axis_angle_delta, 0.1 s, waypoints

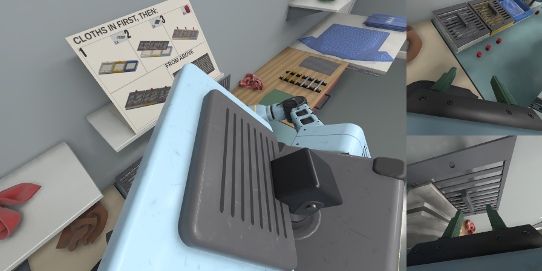R 610 -583 115, 73 -68 2, -2 0 100, 52. L 425 213 154, 40 -53 -75, -79 -61 1, 79. Base. Camera 130 160 821, 44 -48 -76, -80 -59 -9

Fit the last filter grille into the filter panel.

right position: 0.4 -0.4 0.0; rotation: 0.05 -0.68 -0.73 0.1
left position: 0.0 0.0 0.0; rotation: 0.29 -0.35 -0.89 0.5
base: 0.0 0.0 0.0
